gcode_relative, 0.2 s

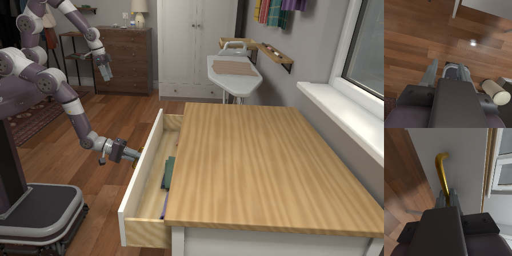R 678 -184 59, 94 0 -34, 34 -2 94, 12. L 423 233 292, 26 3 -97, 6 -100 -2, 49. Base. Camera 936 -1154 680, -3 90 -43, 100 5 3

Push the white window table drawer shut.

T1 G91 G1 X-0.4 Y0.0 Z0.4 A0.0 B0.0 C0.0 S7.0
M100 (base) 3.8 0.0 0.0
